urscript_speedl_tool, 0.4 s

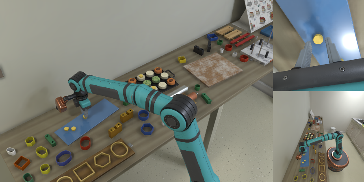R -281 1136 1078, 0 100 0, 55 0 -84, 31. Camera 1181, 0 67 74, 100 0 0

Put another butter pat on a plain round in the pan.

speedl(in_tool([0.003, -0.003, 0.019, 0.00, 0.00, 0.00]), a=5)
rq_move(183)
